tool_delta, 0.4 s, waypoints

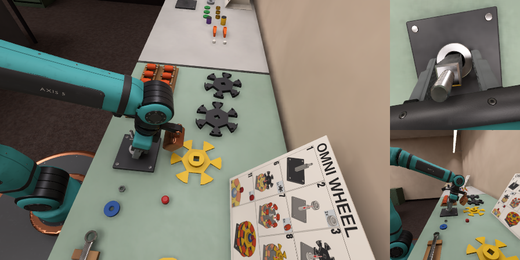R -156 547 335, -36 93 1, 2 0 100, 45. Camera 581, 4 80 60, 100 -5 0

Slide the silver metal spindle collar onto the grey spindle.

R500500501501501500517
